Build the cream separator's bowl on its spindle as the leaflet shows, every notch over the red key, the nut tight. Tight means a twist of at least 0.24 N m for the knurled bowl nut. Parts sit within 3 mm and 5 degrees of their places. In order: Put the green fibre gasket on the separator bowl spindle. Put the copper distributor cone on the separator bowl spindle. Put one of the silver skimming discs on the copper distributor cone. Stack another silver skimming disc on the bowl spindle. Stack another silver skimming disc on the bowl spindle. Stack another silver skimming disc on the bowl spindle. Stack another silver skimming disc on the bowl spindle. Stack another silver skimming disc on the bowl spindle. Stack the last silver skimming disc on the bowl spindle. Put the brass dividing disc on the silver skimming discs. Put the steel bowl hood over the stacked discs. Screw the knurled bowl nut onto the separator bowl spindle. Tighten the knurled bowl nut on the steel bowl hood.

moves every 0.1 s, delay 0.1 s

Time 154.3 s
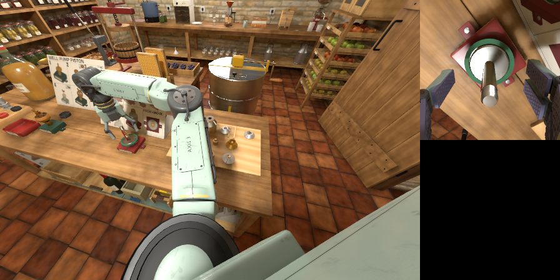C548 R402612368500600501579499561084e487557334 E478548

R536473507507501504500
R549493509510501505500
R556505510511502505500e570501493
R555508510511502505500
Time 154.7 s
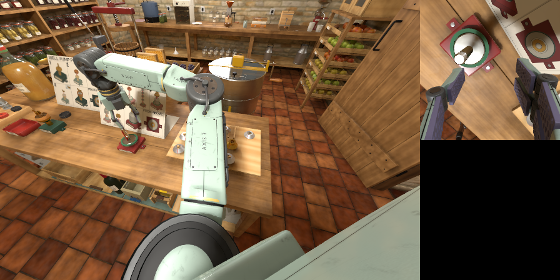C548 R415603370496599511580497560064e503552333 E478548

R553509511509501504500
R554510513506501503500
R555510517503502501500
R552510519500502499500
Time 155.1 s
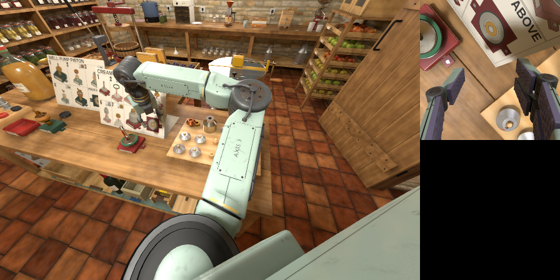C548 R439607375490596525581494558064e529555327 E478548

R553511521497502497500
R552511523496502496500
R549511526494503496500
R545512528492503496500
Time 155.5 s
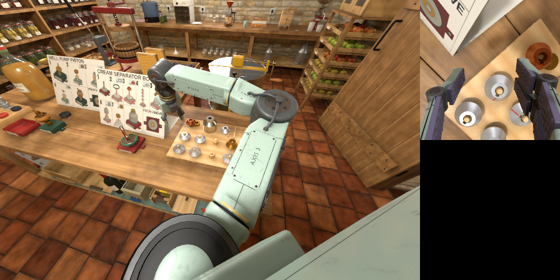C548 R464611385494597522583493556064e543559321 E478548

R533513533489503496500
R520513535487502496500
R507511528488501497500
R499506517492501498500
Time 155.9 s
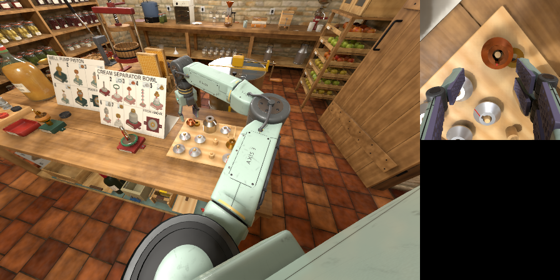C548 R476617398499600505584498554064e533562327 E478548

R497502508
hold
hold
hold
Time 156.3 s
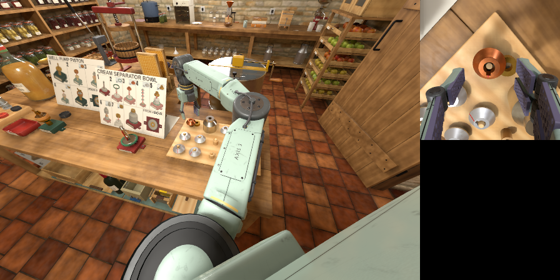C548 R476618401500600500585500553064e529563329 E478548

R499503500500502500500
R500508500500504500500
R500514500500506500500
R500518499500506500500
